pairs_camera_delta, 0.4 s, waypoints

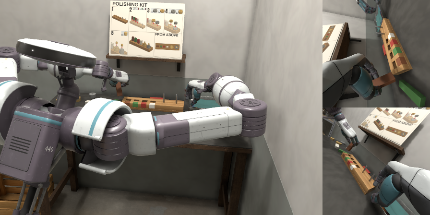R 164 -43 1686, -21 69 69, -43 -70 57, 25, tips 21 35 153, 30 80 155, 5 81 154. L -254 -137 1803, -24 26 93, -94 17 -29, 25, tips 21 -35 153, 29 -80 154, 6 -81 154. Base. Camera 1582, 3 -90 -43

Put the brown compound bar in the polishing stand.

R: position x=+0 y=+0 z=+0 grip=+1 thumb thumb_x=+0 thumb_y=+0 thumb_z=+0 middle middle_x=+1 middle_y=+1 middle_z=+0 | L: position x=+42 y=+12 z=-16 rotation rx=+18.5 ry=+14.7 rz=+13.7 grip=-15 thumb thumb_x=+1 thumb_y=-17 thumb_z=-4 index index_x=+0 index_y=+12 index_z=-4 middle middle_x=+0 middle_y=+6 middle_z=-2 | base forward=+0 left=+0 turn_left=+0.0
